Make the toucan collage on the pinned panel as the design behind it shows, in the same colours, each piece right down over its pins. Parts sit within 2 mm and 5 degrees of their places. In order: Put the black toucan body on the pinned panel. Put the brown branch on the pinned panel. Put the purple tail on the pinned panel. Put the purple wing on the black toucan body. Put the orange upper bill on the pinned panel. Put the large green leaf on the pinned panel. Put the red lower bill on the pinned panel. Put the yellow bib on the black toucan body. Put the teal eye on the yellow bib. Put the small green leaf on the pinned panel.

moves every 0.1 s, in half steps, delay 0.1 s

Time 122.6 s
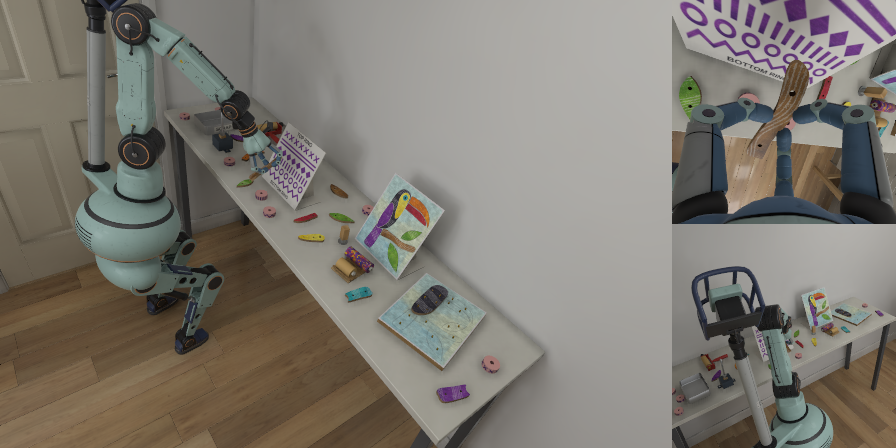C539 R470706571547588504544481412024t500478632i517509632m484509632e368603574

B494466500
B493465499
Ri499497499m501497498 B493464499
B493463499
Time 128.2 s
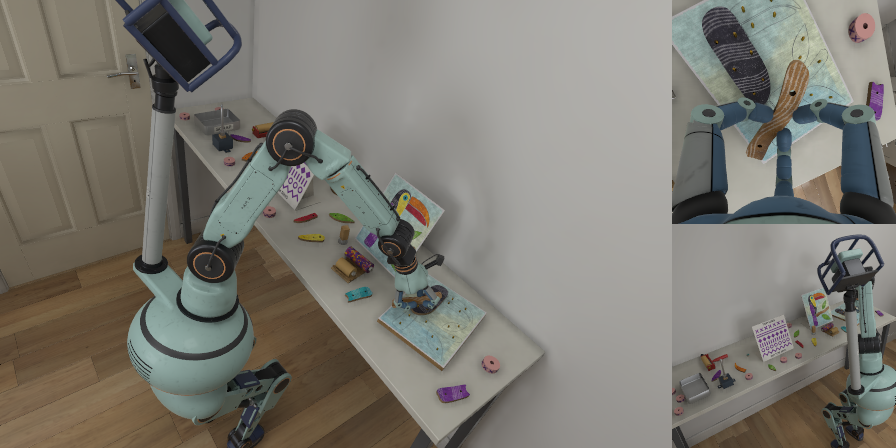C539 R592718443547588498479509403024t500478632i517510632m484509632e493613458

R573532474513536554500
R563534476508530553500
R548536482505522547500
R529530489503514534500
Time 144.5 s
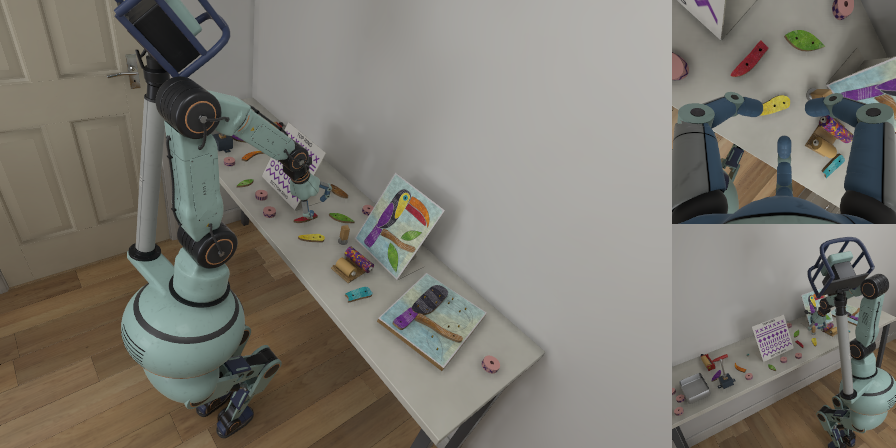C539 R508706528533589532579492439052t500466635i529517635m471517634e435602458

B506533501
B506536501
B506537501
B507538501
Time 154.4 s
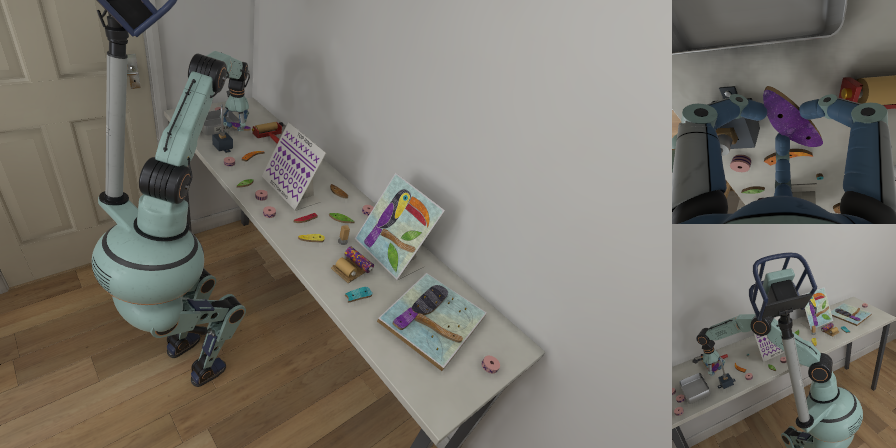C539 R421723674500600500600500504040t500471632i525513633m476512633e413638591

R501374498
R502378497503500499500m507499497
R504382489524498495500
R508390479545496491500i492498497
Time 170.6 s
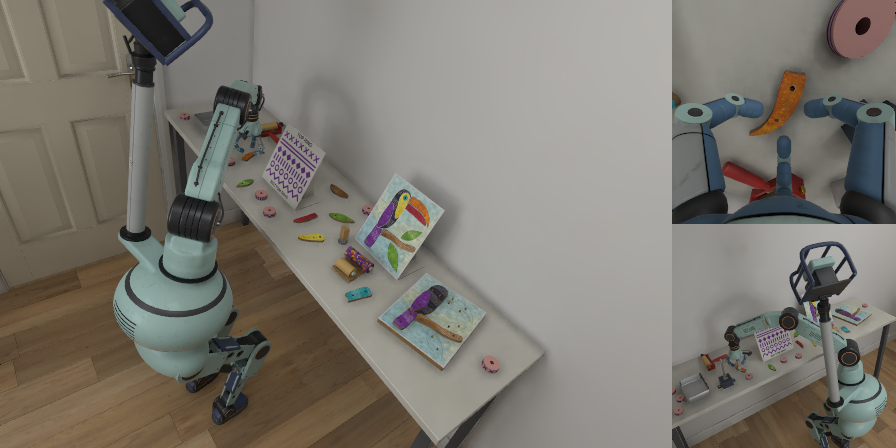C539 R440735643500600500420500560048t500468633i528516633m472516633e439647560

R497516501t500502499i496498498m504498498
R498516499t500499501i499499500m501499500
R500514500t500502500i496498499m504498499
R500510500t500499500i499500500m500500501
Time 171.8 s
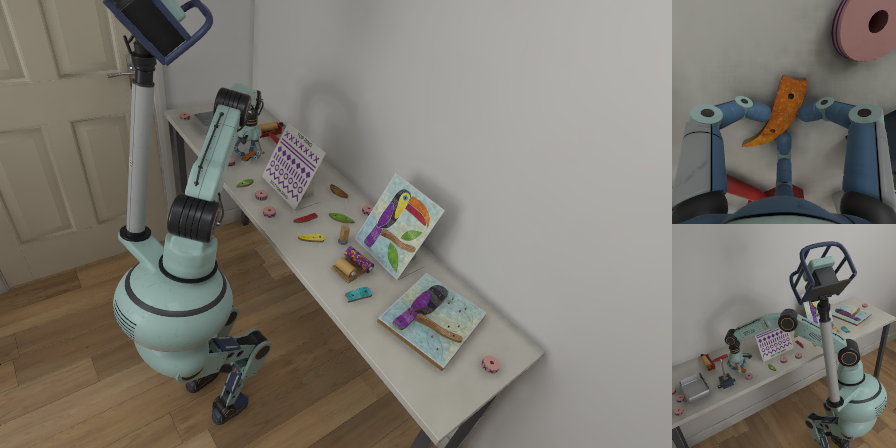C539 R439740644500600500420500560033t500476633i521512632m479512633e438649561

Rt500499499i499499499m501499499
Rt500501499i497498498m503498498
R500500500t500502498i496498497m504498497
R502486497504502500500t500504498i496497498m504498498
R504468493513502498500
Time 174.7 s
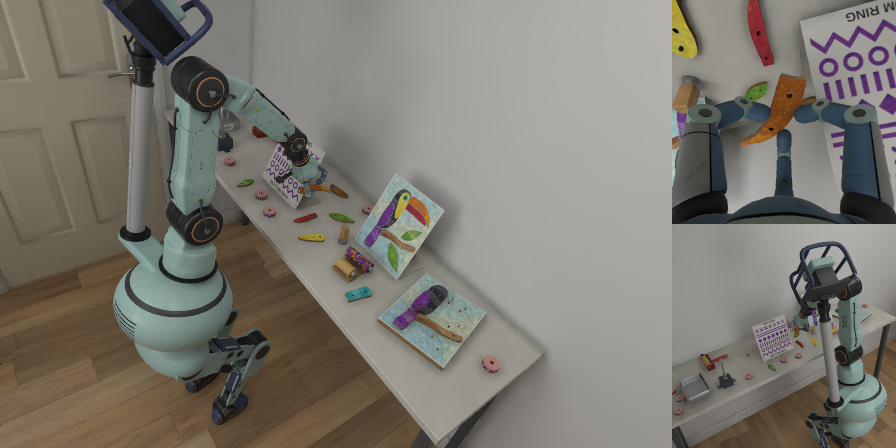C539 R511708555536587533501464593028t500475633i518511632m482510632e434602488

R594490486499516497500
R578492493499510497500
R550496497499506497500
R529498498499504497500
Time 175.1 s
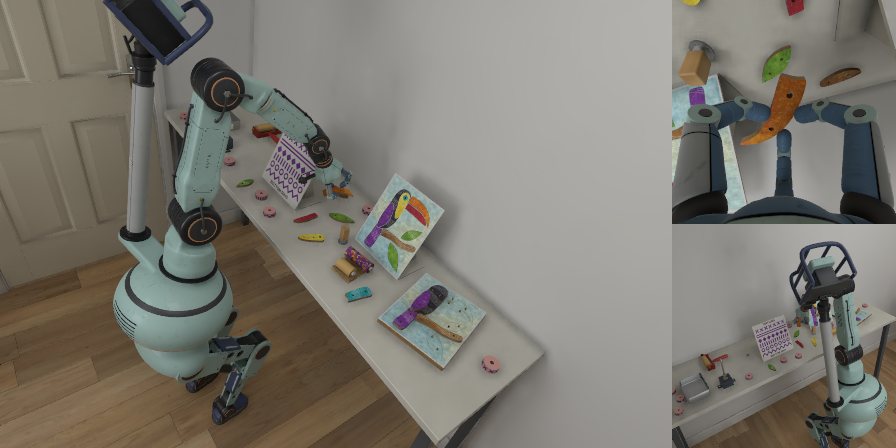C539 R530706552540587529510464593028t500475633i518511632m482510632e442604495

R512498500
R504500500
hold
hold
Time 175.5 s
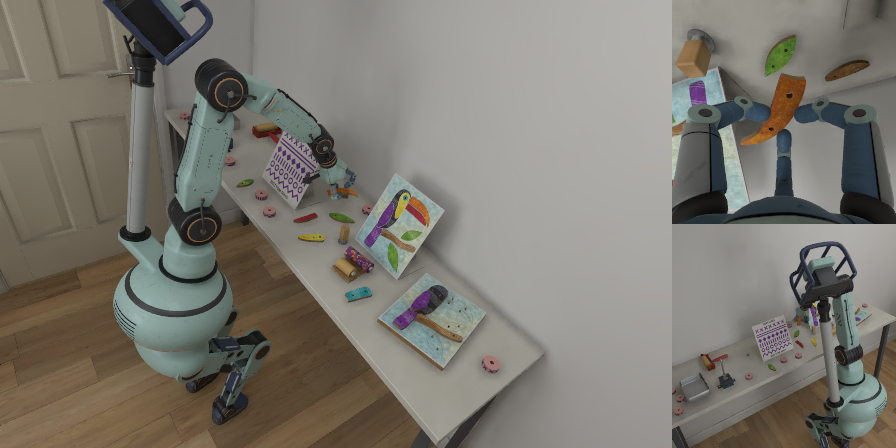C539 R532706552541587528511464593029t500475633i518511632m482510632e444604496

hold
B500498500
B499495500
B498490500
B497486500
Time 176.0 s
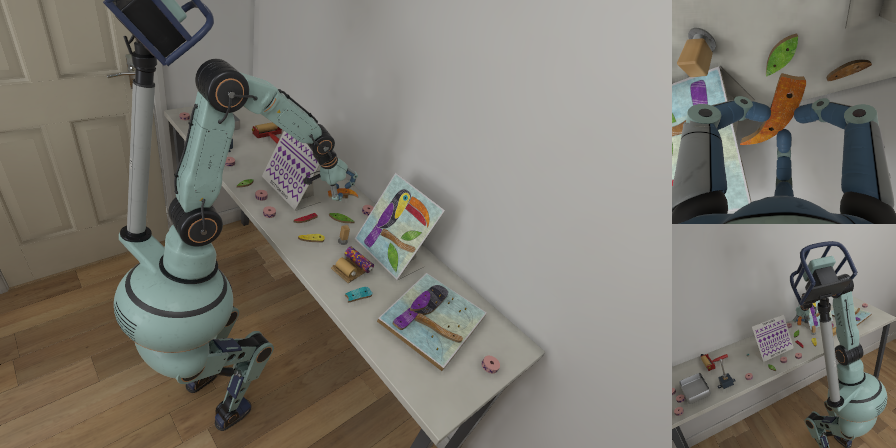C539 R533706551541587528511465593029t500475633i518511632m482510632e445605496

B496482500
B496478499
B495475499
B495472500
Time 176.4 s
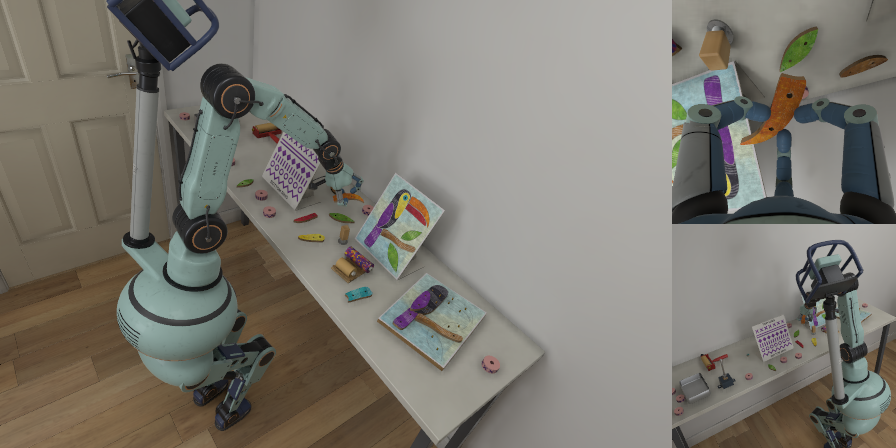C539 R539706544541587528511465593029t500475633i518511632m482510632e449605489

B494470500
B494467499
B494466499
B493464500
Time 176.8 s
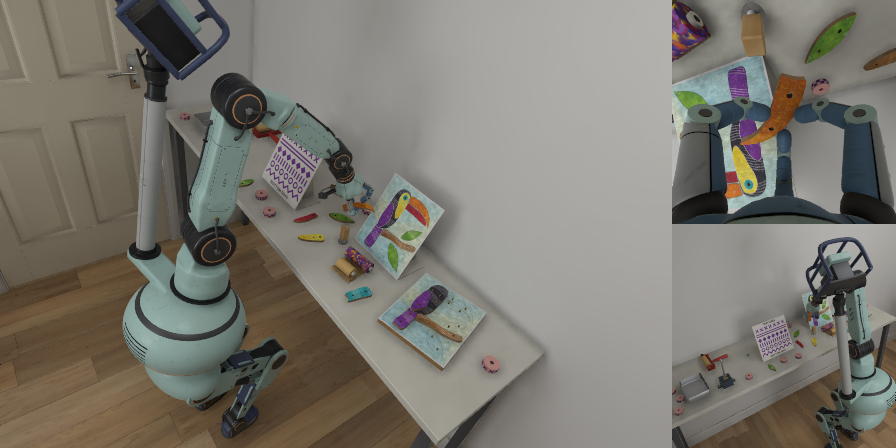C539 R547706533541587528511465593029t500475633i518511632m482510632e457605479

B493463500
B493463499
B493462499
B493462500
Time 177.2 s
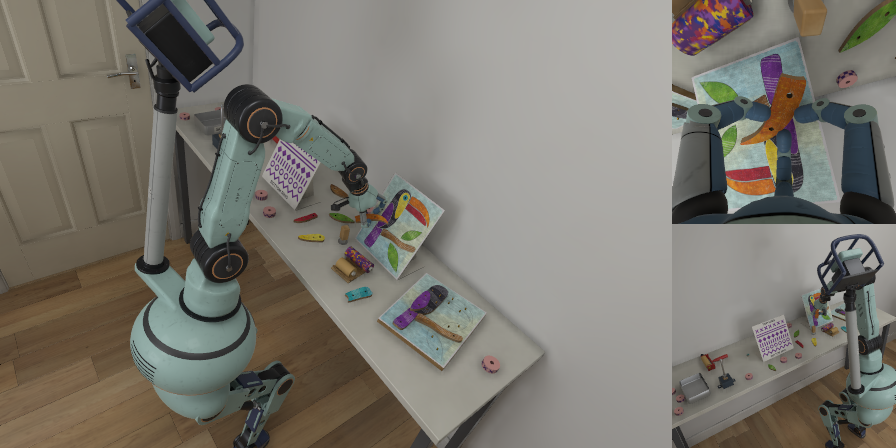C539 R557706519541587528511465593029t500475633i518511632m482510632e467605466

B493464500
B493465499
B493466499
B494468500
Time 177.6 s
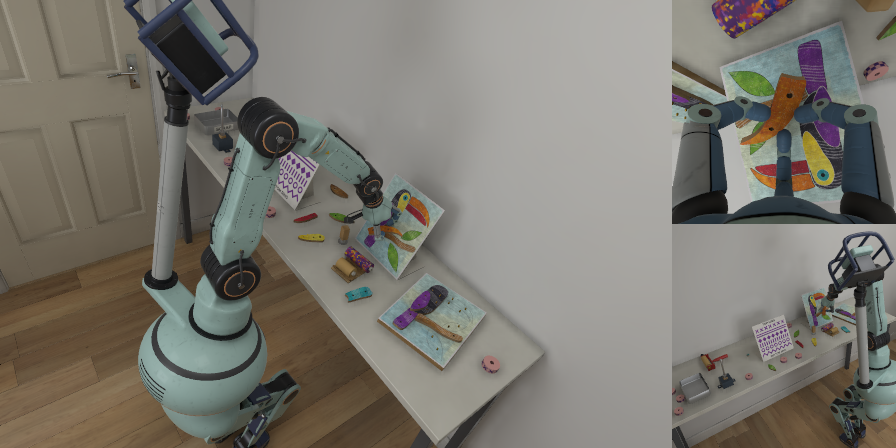C539 R567706506542587528511465593029t500475633i518511632m482510632e477605452

B495471500
B495474499
B495477499
B496480500
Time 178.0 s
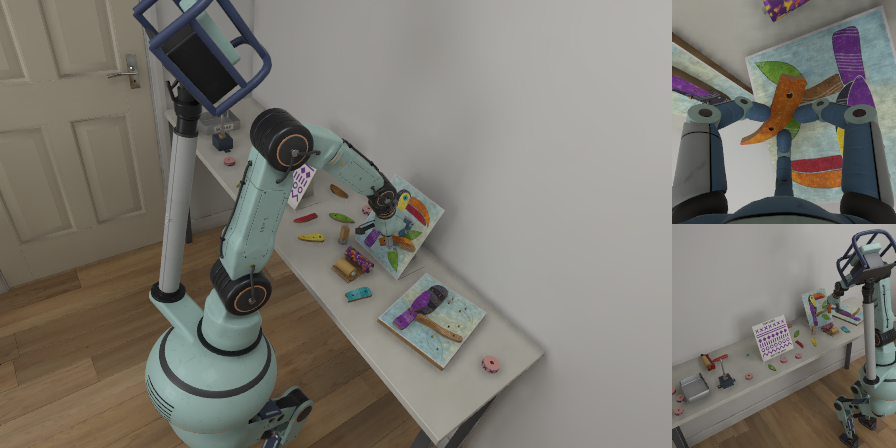C539 R575706496542587528511465593029t500475633i518511632m482510632e485605442

B497484500
B498488500
B499492500
B499496500
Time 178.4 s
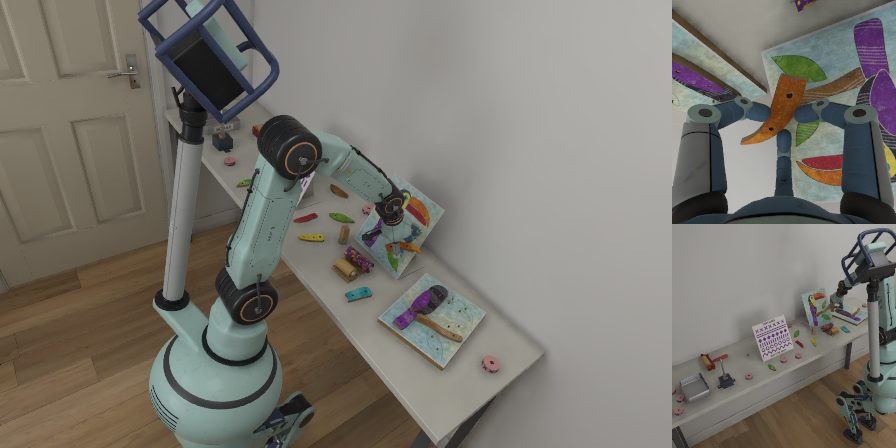C539 R579706490541587528511464593029t500475633i518511632m482510632e489605435

hold
hold
hold
hold
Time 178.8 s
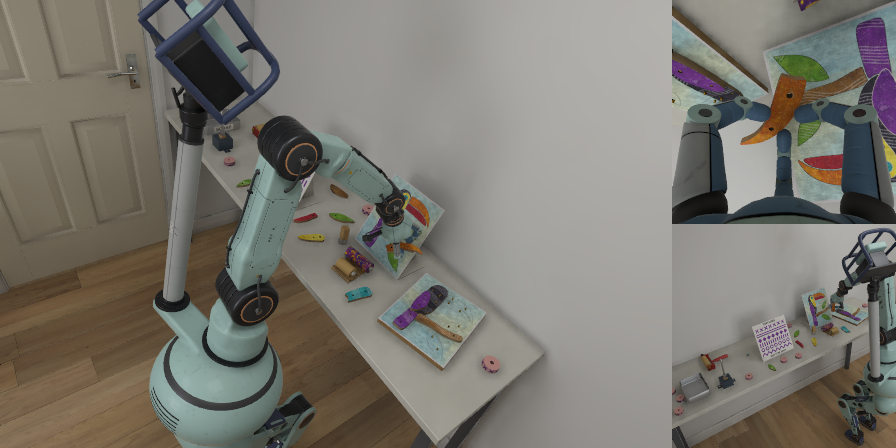C539 R579706490542587528511464593029t500475633i518511632m482510632e490605435

hold
R513502494500502500500
R530506485500506500500
R555512474501514498500
R574514465504520498500
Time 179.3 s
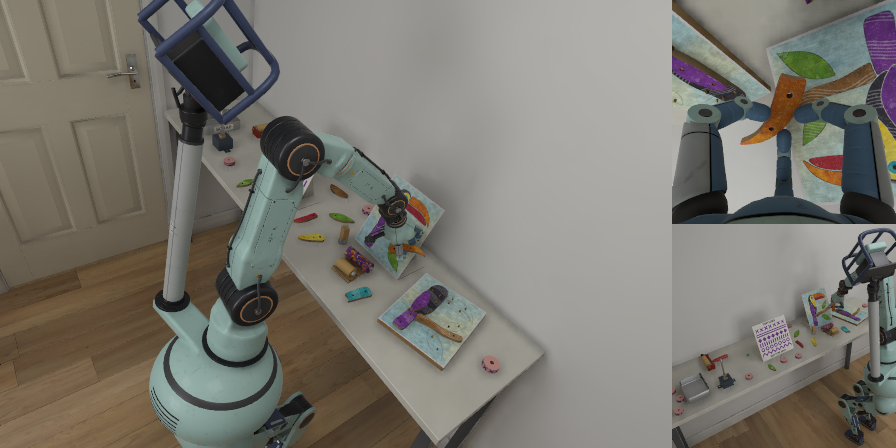C539 R582707488542587527513464593029t500475633i518511632m482510632e492605436

R586516456507528500500
R593518452509534501500
R595522453511536502500
R595524453512538503500
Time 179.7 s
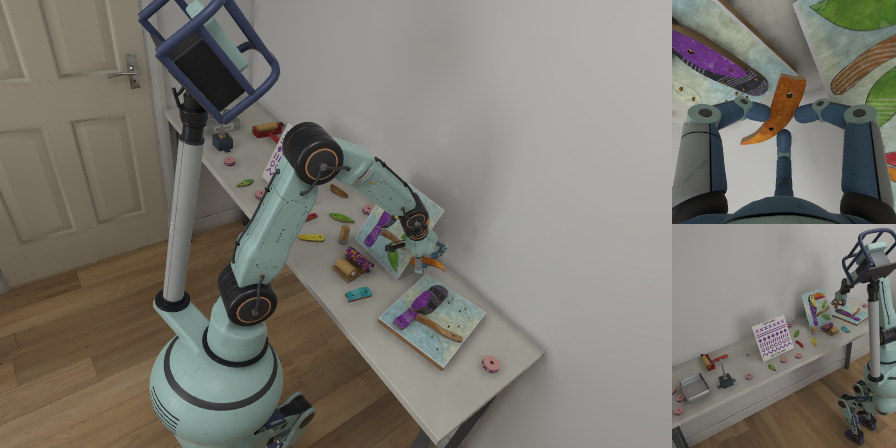C539 R600710479547586522531460586029t500475633i518511632m482510632e503609439

R595530453509538508500
R591534456505536515500
R580542466498530531500
R567550472491526548500
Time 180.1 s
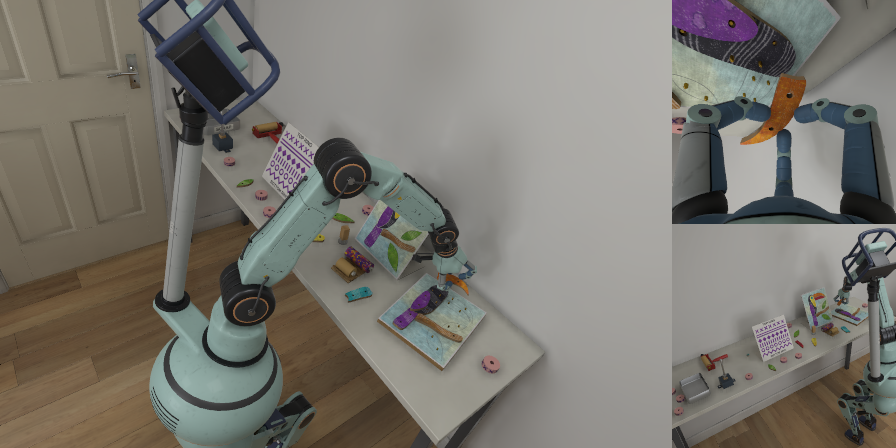C539 R621717469545588515557458571029t500475633i518511632m482510632e520617441

R547552479489518551500
R530548488489512542500
R514534496493508528500
R504520500496504514500
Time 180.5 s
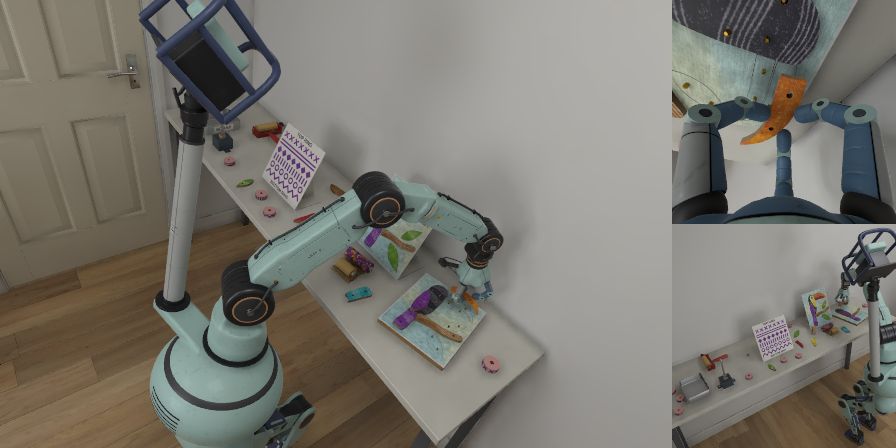C539 R631728464514599503576487563029t500475633i518511632m482510632e543637443

R500508500
R500502500
R500500500
hold
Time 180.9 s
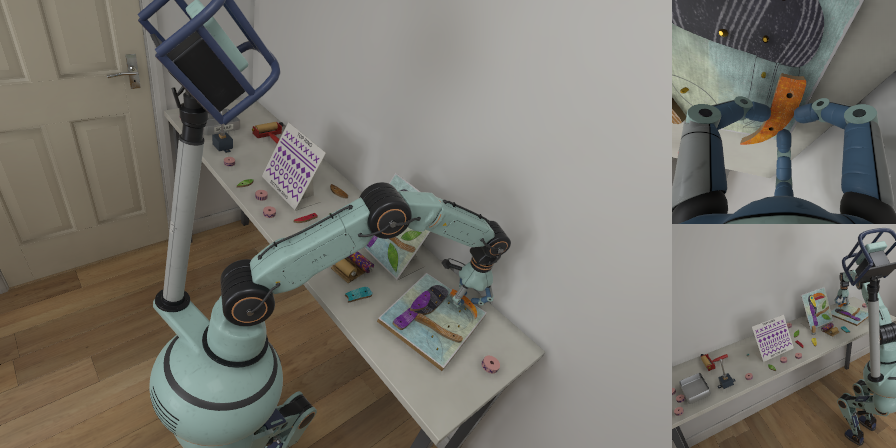C539 R631731464507600501578493562029t500475633i518511632m482510632e546642444

hold
R498502499
R497506501
R496508500
R496508500499500502500
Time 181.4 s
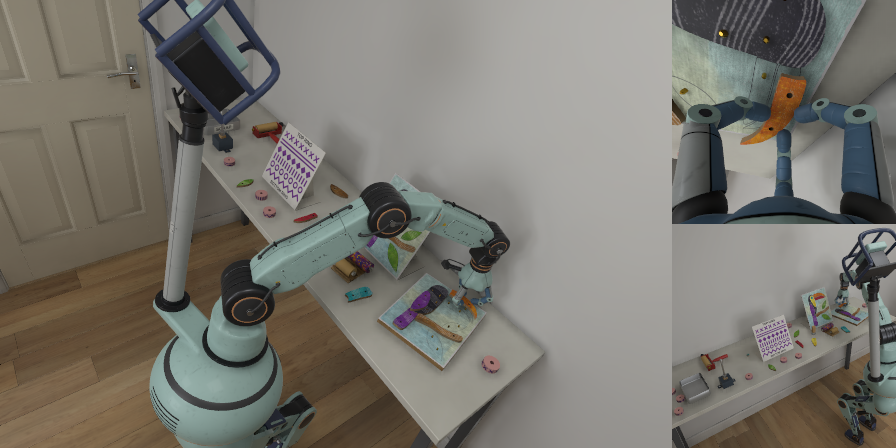C539 R631732464508600501578493562029t500475633i518511632m482510632e546642444

R498508499
R500508500
R500508500
R500508500
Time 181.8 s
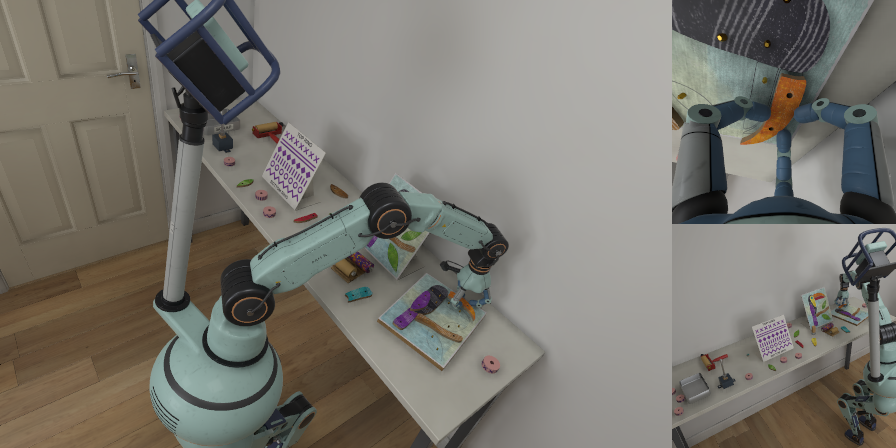C539 R631733464507600501578494562029t500475633i518511632m482510632e546642444

R500508500
R500508500
R500508500
R500506500
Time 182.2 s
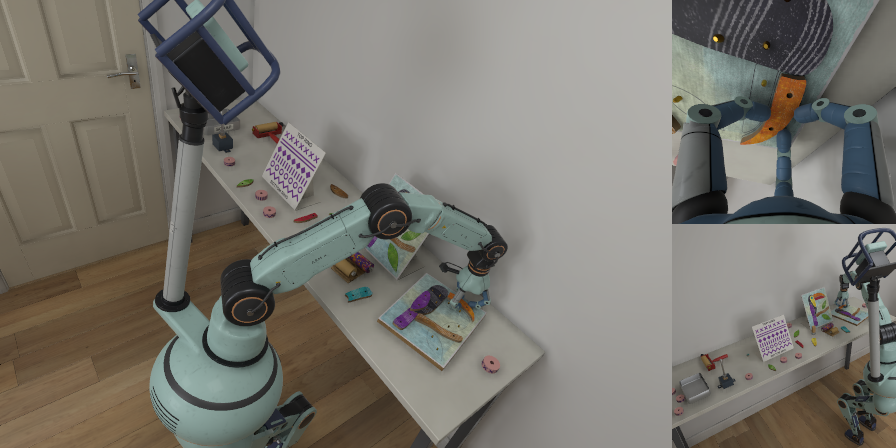C539 R631735464507600501578494562029t500475633i518511632m482510632e547643444

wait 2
Rt500503499i500498500m500498500
R500500500t500499500i499500500m501500500
Rt500498500i502501500m498501500
R500498500t500495500i504502500m496502500
R500496500t500491501i509505500m491505500
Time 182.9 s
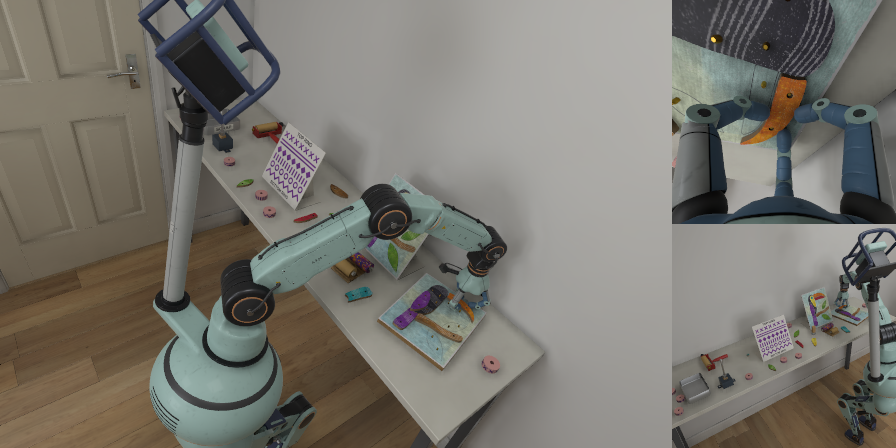C539 R631736464507600501578494562031t500474633i519511632m481511632e547643444

R500492500t500495500
R499480502502500497500
R496464502504500489500
R487442506508502470500m499501500
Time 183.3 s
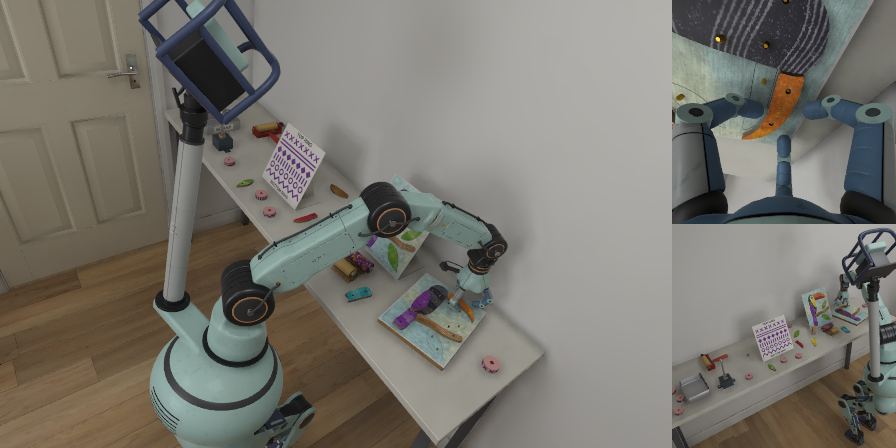C539 R631732464509600502578492562047t500468633i527516632m473515633e546642444

R477426512513502454500
R464412518520502447500
R454408519521502448500
R434418522516504468500
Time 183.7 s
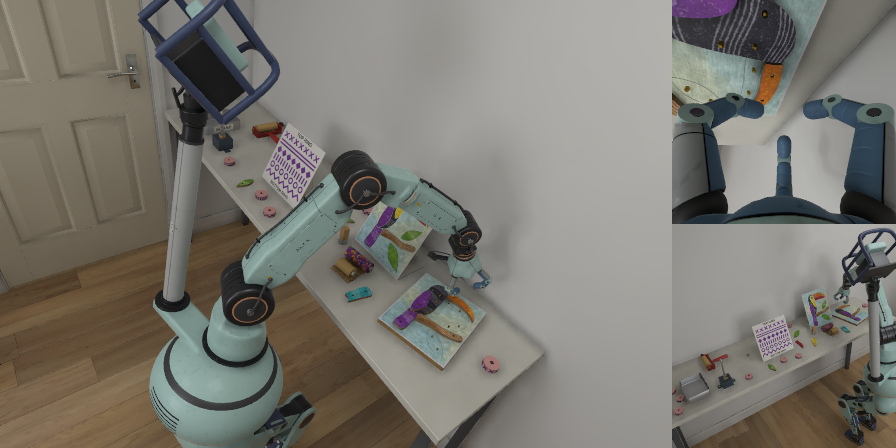C539 R626715467542590513570459558048t500468633i527516632m473516633e527622442

R417434528511504490500
R408458539510504503500
R400480548511504509500
R399494557510504511500
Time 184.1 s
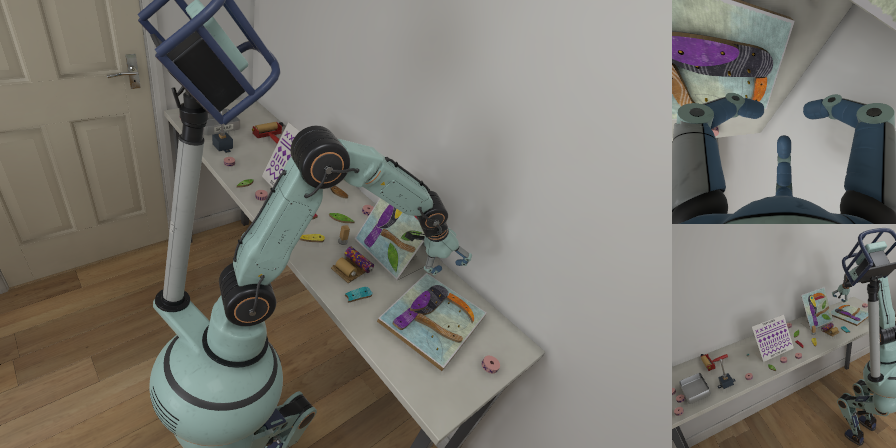C539 R607702474550585520569448551048t500468633i527516632m473516633e505609438

R403498566512502512500
R408502574514502513500
R411502577514504513500
R415502578514504513500
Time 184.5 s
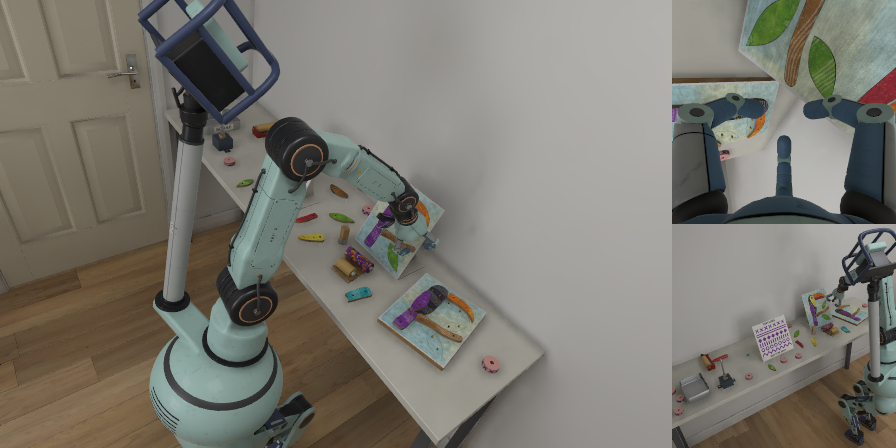C539 R586702489544586526573449544048t500468633i527516632m473516633e493605436

R415502582514502513500
R418502584514502513500
R421502588514502513500
R422502589512502514500
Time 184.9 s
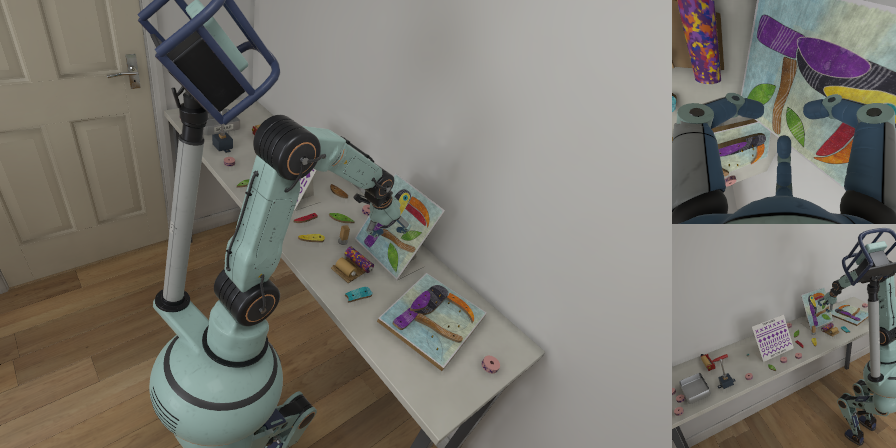C539 R567702507538586534579451537048t500468633i527516632m473516633e489604434

R425502593512502514500
R432502597512502514500
R438504603512502514500
R449516607511502513500
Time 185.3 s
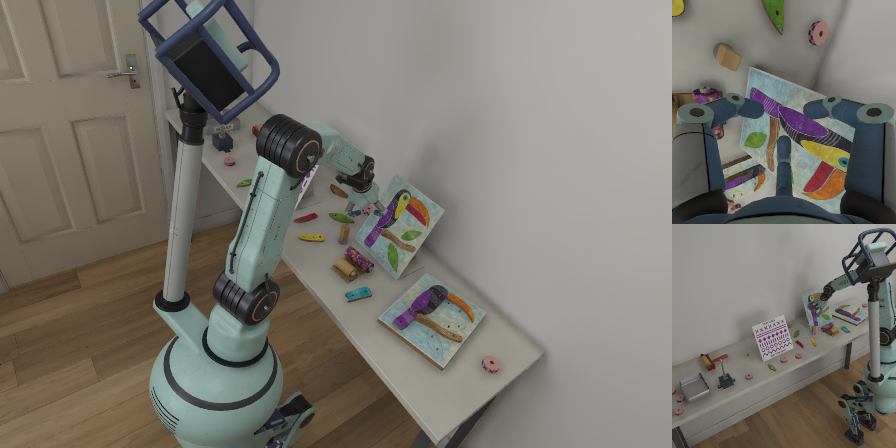C539 R551702527530586541584455531048t500468633i527516632m473516633e490605437

R460532604509502512500
R472560590502504513500
R480584574491504516500
R485592556470504524500
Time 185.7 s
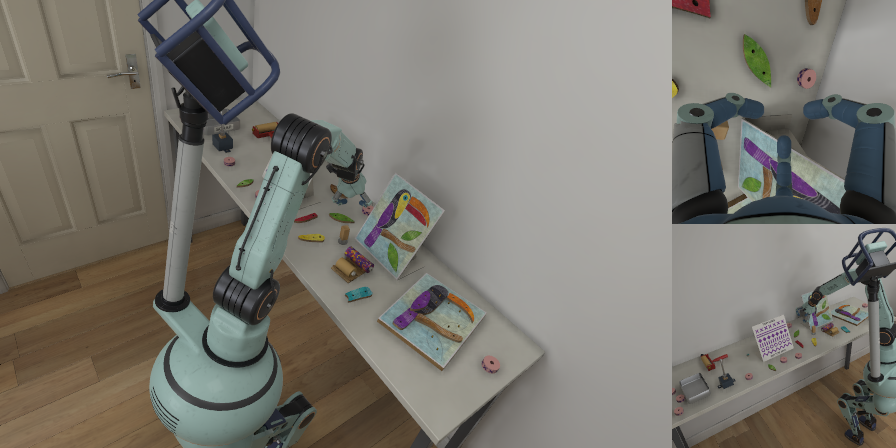C539 R543711547524587542589463527048t500468633i527516632m473516633e495610451

R488586540452502530500
R491574527449502528500
R492560518456502523500
R494540510470502515500
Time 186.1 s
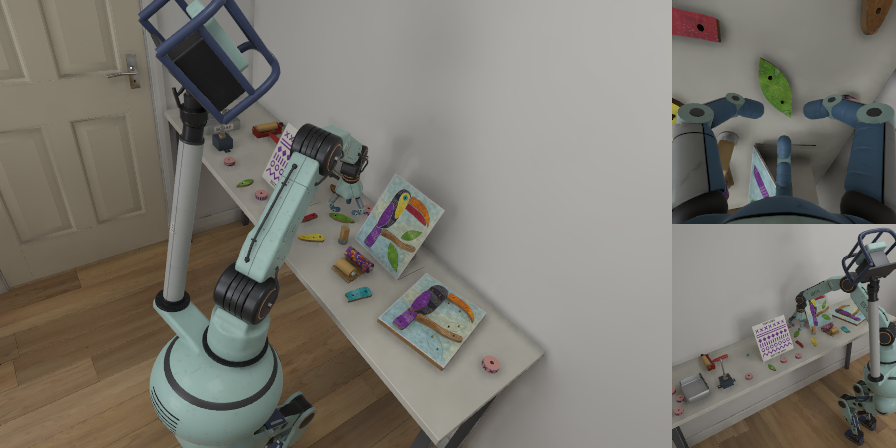C539 R540729554506599511594491533048t500468633i527516632m473516633e504626473

R497524505486500508500
R498510499495500504500
hold
R500500500
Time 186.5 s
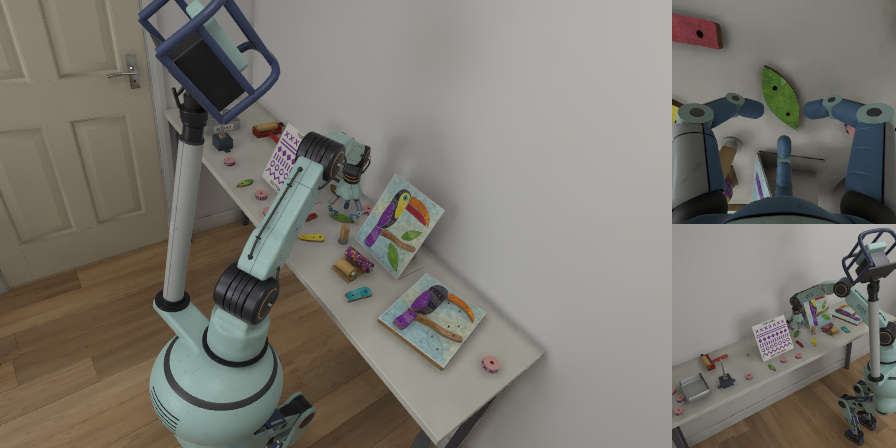C539 R539733555500600500594500533048t500468633i527516632m473516633e507635482

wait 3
R498506499t500497504i503502504m497501504
R496512500
R494514499t500498502
R494514499
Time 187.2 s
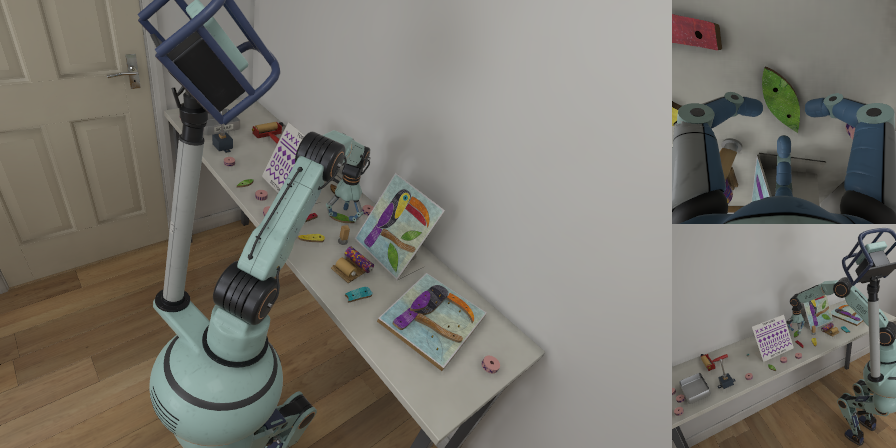C539 R538735555500600500594500533053t500465636i530517635m470517636e507636482

R496516500
R498518499
R500516500
R502512501
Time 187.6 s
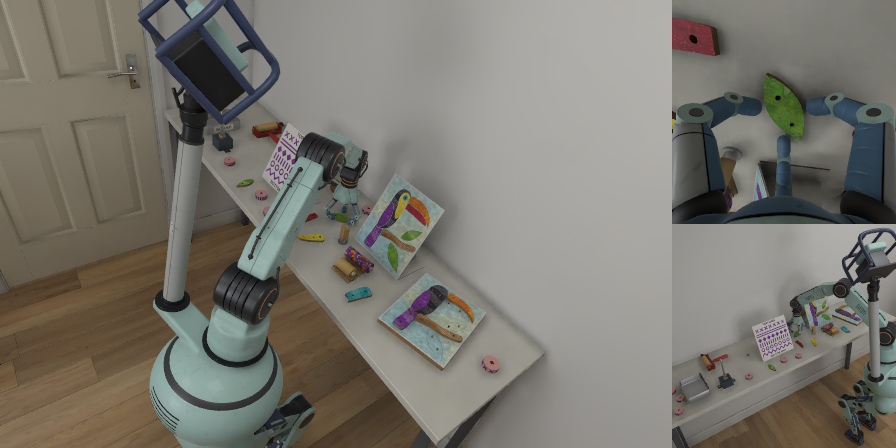C539 R537738555500600500594500533054t500465636i530518636m470517637e507636483

hold
R500502500
Rm500501500
hold
Rt500505497i496497496m504498496
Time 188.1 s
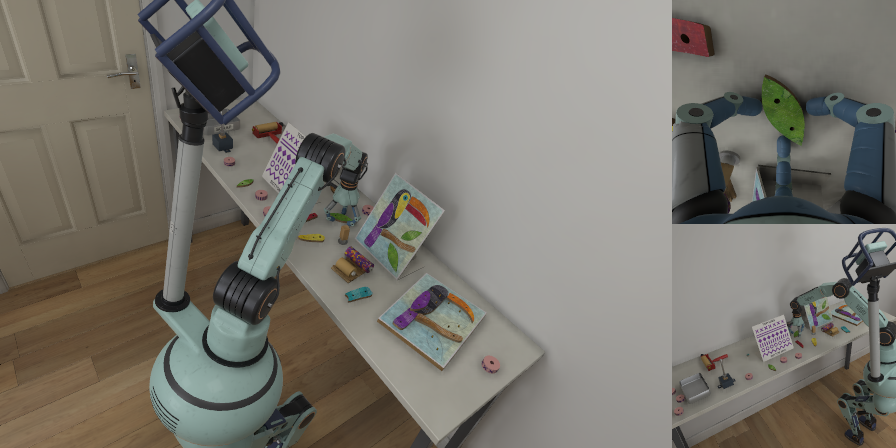C539 R537740555500600500594500533054t500465636i530518636m470517636e508637483

R500504500t500506497
R500504500t500504497i496497497m504498497
Rt500501499i499500500m503498499
Rt500496503i501501500m502499500
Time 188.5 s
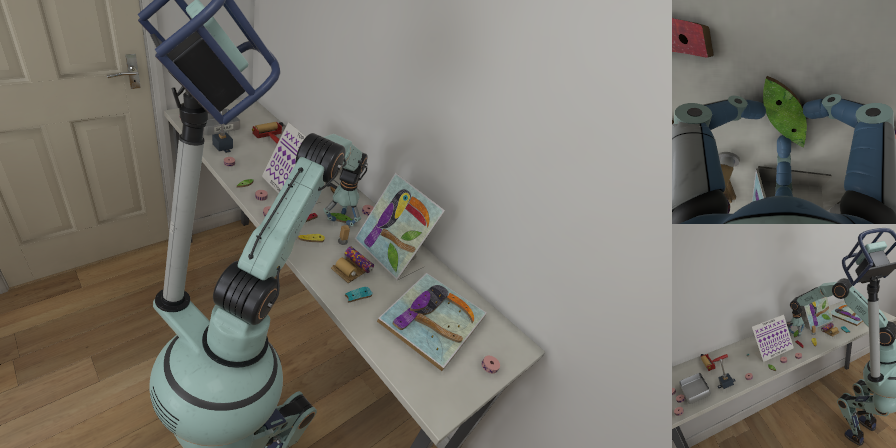C539 R537740555500600500594500533046t500470633i527516633m473516633e508637484

Rt500498502i497498498m503498499
Rt500501500i494497497m505497497
Rm504498498
R500498500t500504498i494497499m504498499
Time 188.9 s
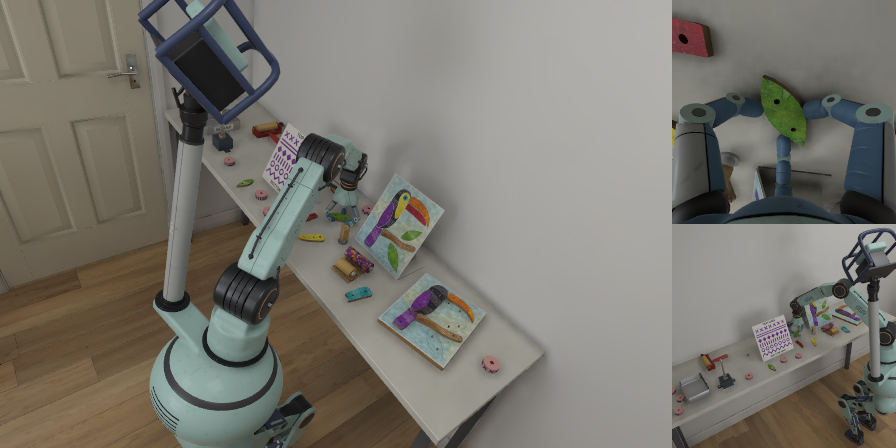C539 R537740555500600500594500533045t500468635i526515632m475514632e508637484

R502484497504500498500m504499499
R502464492511500493500
R504442481531504483500i495497498
R504424470548506477500m505499498
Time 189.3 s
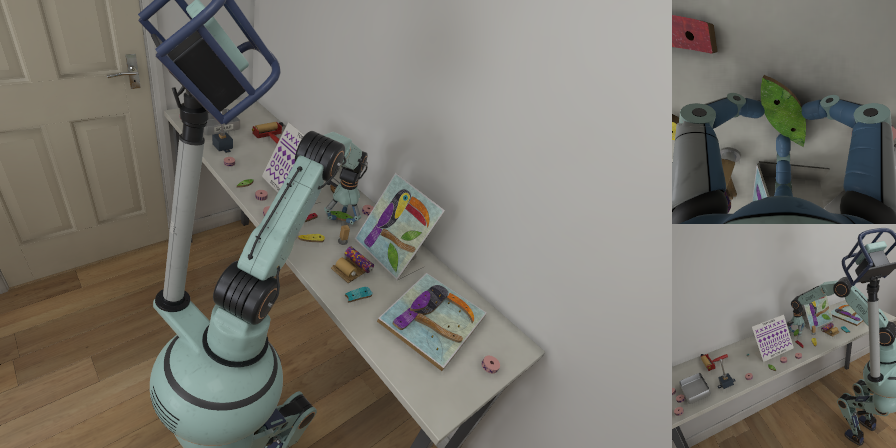C539 R538737554502600504594497533044t500468634i526515633m475513632e507633480

R505412456556510475500
R506410443554514476500
R503420423534516485500
R503434404514518496500
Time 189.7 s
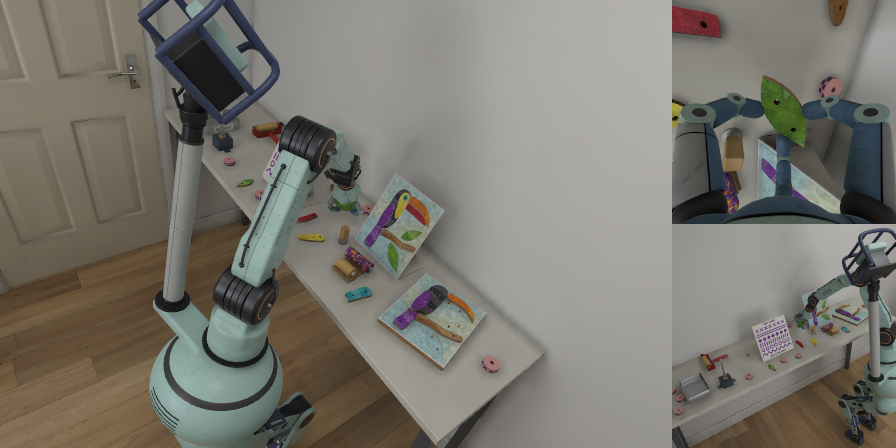C539 R540718546521589541593469519044t500468634i526515633m475513632e497613456

R509460394501520503500
R517480385497522505500
R524494380495524504500
R530500381495526504500
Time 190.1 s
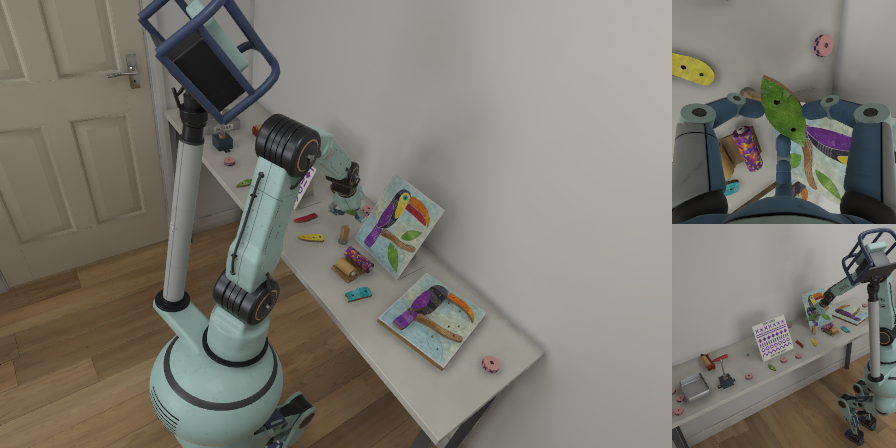C539 R542708523528586543595468503044t500468634i526515633m476513632e488604435

R537502385496526502500
R544502385496528502500
R547502388495528501500
R550502388495528501500
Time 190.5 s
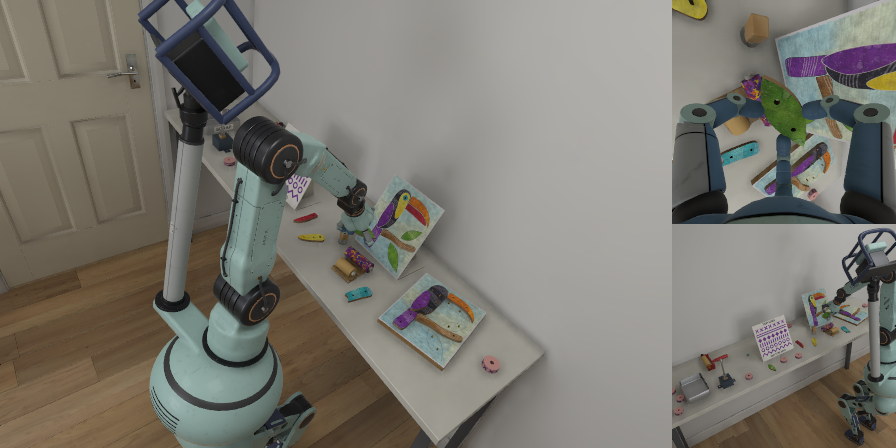C539 R550708498534587536594470484044t500468634i526515633m476513632e479602426

R551502389495530501500
R556500389494530499500
R559502391494528499500t500502499i494496497
R561502392496528500500
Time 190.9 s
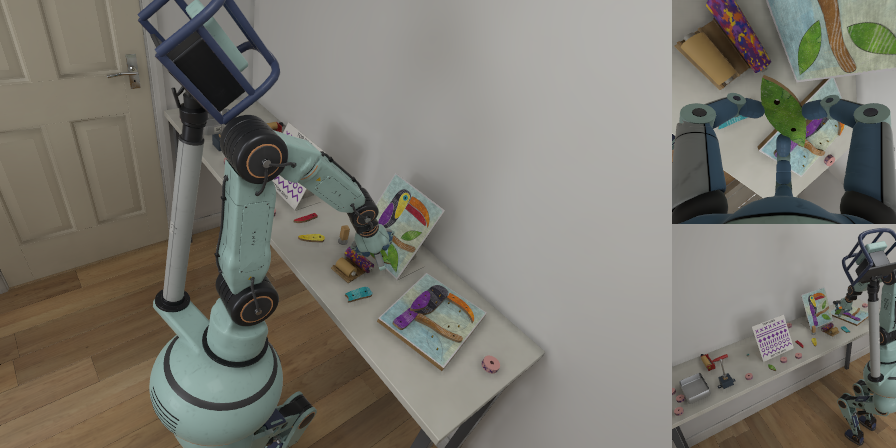C539 R561708474540588526589469466044t500468634i526515633m476513632e473602425

R563502396496528500500
R568502396495528497500
R575504400495526497500
R582508407497524498500
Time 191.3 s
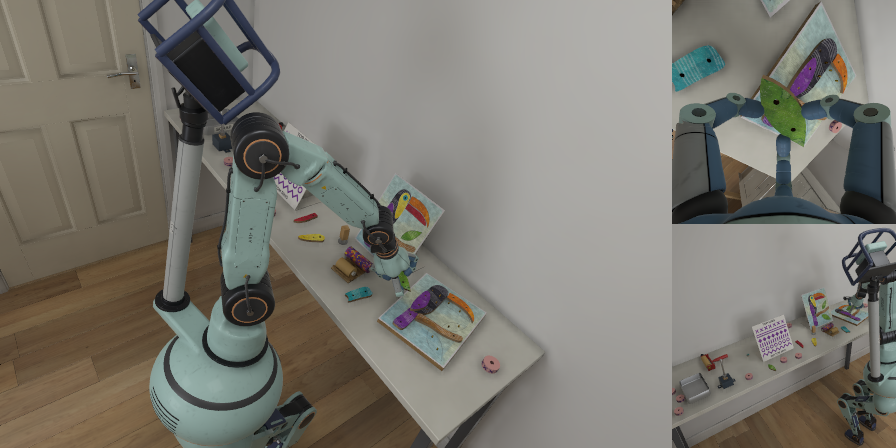C539 R575708451546588515580467449044t500468634i526514632m476513632e477602430

R587524419497522501500
R588544429497520510500
R575564444496518530500
R556576456495514553500
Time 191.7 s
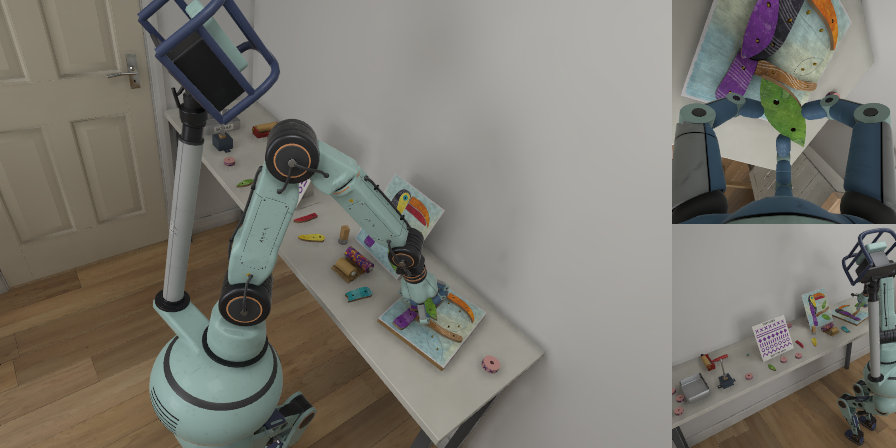C539 R593713433545589506571468437044t500468634i526514632m476513632e495605432

R536572466494510557500
R524562475496508551500
R511544485499506534500
R503526495499502518500
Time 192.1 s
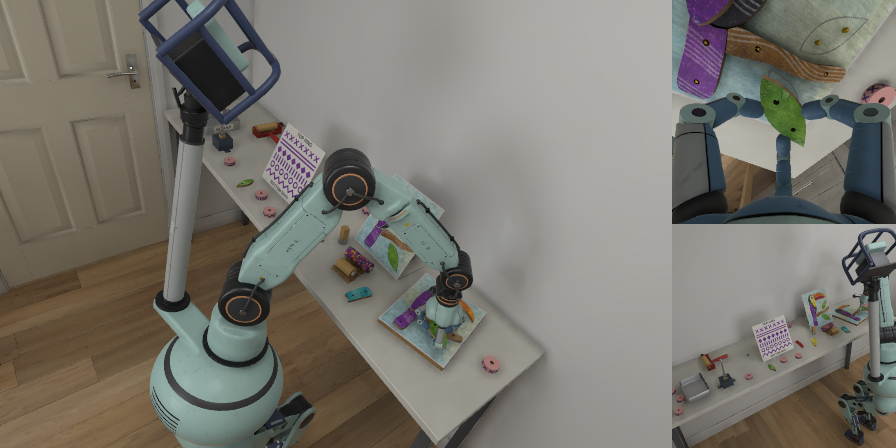C539 R601728425508600500573494432044t500468634i526514632m476513632e523617430

R500512500
hold
R500500500
hold
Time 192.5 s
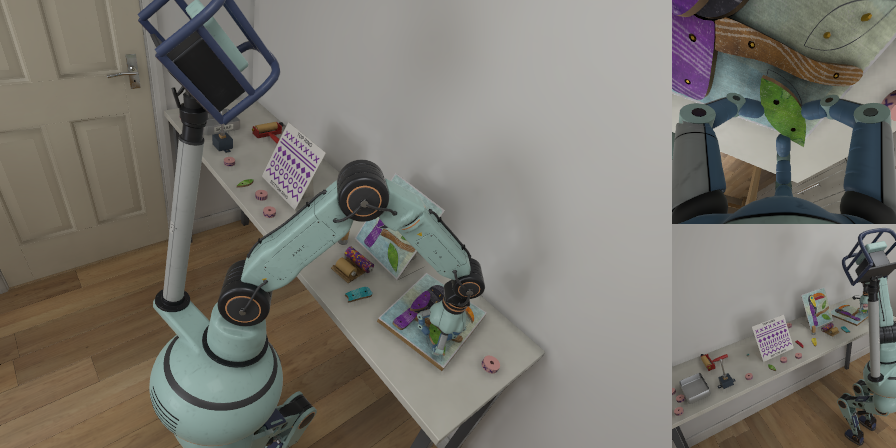C539 R601732424500600500573500431044t500468634i526514632m476513632e529621430

R500500500
R500504500499502502500
R502506501501504503500
R502506501501506503500
R500506500
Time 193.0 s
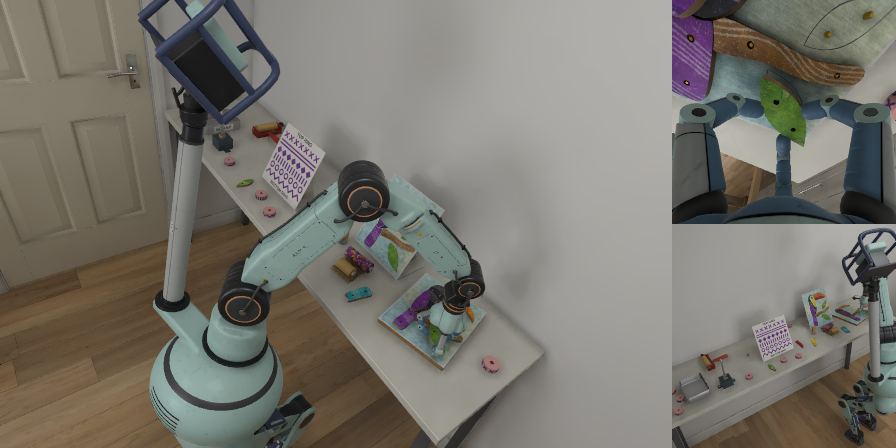C539 R601732424499600500572500430044t500468634i526514632m476513632e530621430

R500508500500502500500
R500508500
R500508500
R500508500
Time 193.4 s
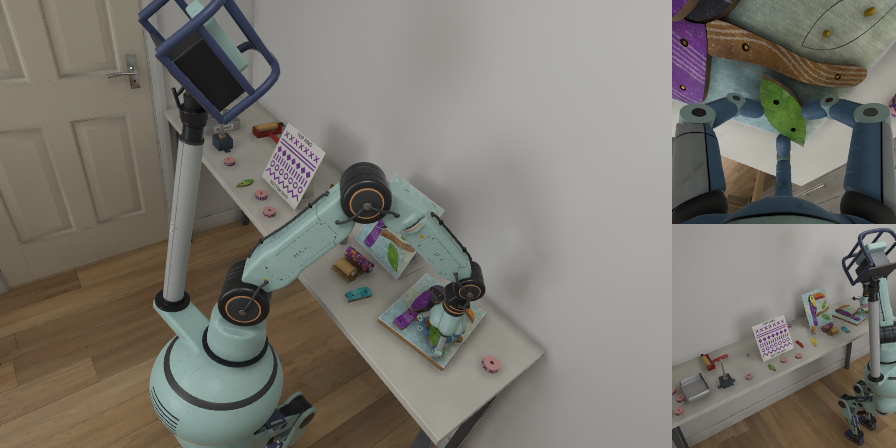C539 R601734424499600500570501429044t500468634i526514632m476513632e530622430

R500508500
R500508500
R500506500
R500506500
